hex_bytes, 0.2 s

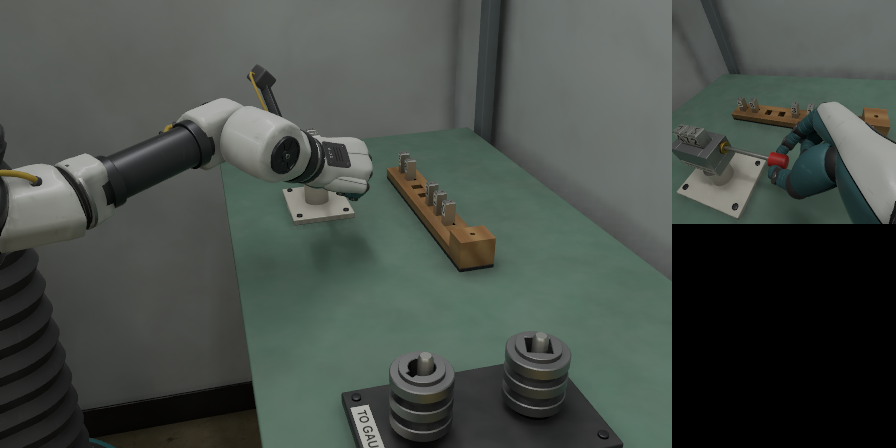R -15 355 855, -11 70 71, 97 -9 24, 6, tips 16 31 124, 16 59 125, 7 45 62, -10 43 56, -22 42 51. Base. Camera 452, -2 45 89, 100 4 0

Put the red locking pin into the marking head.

82380382E800800800FFF800800800800800800800800800800800800800800800800800800
